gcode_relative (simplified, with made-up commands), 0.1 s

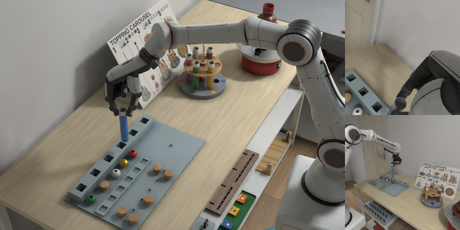R 747 80 218, -7 26 -96, 97 25 0, 9, tips 21 44 176, 23 85 178, 9 64 89, -15 60 80, -31 59 73. Base. Camera 115 1178 1290, 29 -70 -66, -92 -38 0

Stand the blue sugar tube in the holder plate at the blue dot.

G91 G1 X-8.9 Y-21.9 Z3.8 A0.0 B0.0 C0.0 S0.0
